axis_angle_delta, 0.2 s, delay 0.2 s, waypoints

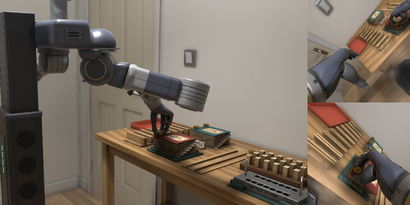R 423 -73 74, -1 -1 -100, 97 22 -1, 28, tips 15 24 125, 24 67 126, 6 68 126, -10 43 56, -22 42 51. L 307 276 259, -12 0 -99, -96 24 12, 96, tips 15 12 123, 21 -106 124, 4 -106 125, -13 -107 122, -28 -104 102. Base. Camera -396 -1170 443, 57 80 -18, 81 -58 2

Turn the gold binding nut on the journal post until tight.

right position: -0.1 -0.1 0.0; rotation: 0.01 0.00 1.00 39.0; gripper: 2.9; thumb: 0.0 0.1 -0.1; index: 0.0 0.2 0.0; middle: 0.0 0.0 0.0; ring: 0.0 -0.3 0.8; little: 0.1 -0.3 0.6
left position: 0.0 0.0 0.0; rotation: 0.99 -0.11 0.03 0.4
base: -0.1 0.0 0.0
